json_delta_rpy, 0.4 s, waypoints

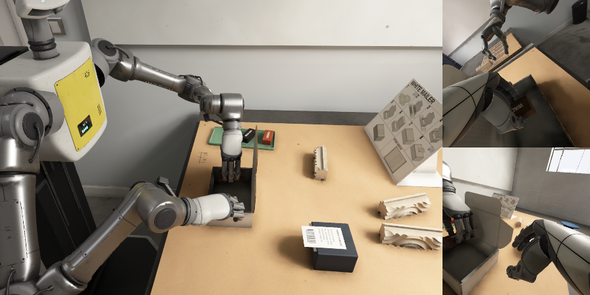R 554 -206 172, 14 50 -85, 94 19 27, 43, tips 14 22 134, 25 80 136, 7 80 135, -11 81 131. L 551 25 125, -1 1 -100, -11 99 1, 33, tips 15 -26 134, 25 -74 135, 6 -76 135, -11 -77 131. Base. Camera 617 -813 805, -8 82 -56, 100 9 -2

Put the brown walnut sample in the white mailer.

{"right": {"position": {"x": 0.0, "y": -0.4, "z": 0.0}, "thumb": {"thumb_x": -0.1, "thumb_y": -0.2, "thumb_z": 0.0}, "index": {"index_x": 0.0, "index_y": 0.2, "index_z": 0.0}, "middle": {"middle_x": 0.0, "middle_y": -0.1, "middle_z": 0.6}, "ring": {"ring_x": 0.0, "ring_y": -0.7, "ring_z": 0.0}}, "left": {"position": {"x": 1.0, "y": -53.6, "z": -45.0}, "rotation": {"roll": -0.5, "pitch": -0.2, "yaw": -5.7}, "grip": 0.18, "thumb": {"thumb_x": 1.7, "thumb_y": -20.5, "thumb_z": -5.7}, "index": {"index_x": -1.2, "index_y": 11.9, "index_z": -3.0}, "middle": {"middle_x": -0.2, "middle_y": 5.3, "middle_z": -1.9}, "ring": {"ring_x": 0.1, "ring_y": 3.3, "ring_z": -0.6}}, "base": {"forward": 0.2, "left": 0.0, "turn_left": 0.0}}
